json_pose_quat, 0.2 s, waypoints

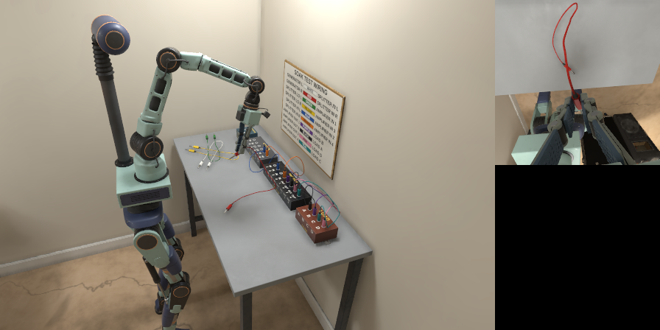R 414 -77 334, -28 -9 -96, 26 -97 2, 14. Base. Camera 41 -1360 1098, 25 80 -54, 95 -30 0
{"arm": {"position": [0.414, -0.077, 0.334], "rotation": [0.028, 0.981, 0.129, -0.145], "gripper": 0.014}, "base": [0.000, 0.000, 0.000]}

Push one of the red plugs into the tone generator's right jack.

{"arm": {"position": [0.428, -0.071, 0.399], "rotation": [0.018, 0.987, 0.113, -0.109], "gripper": 0.008}}
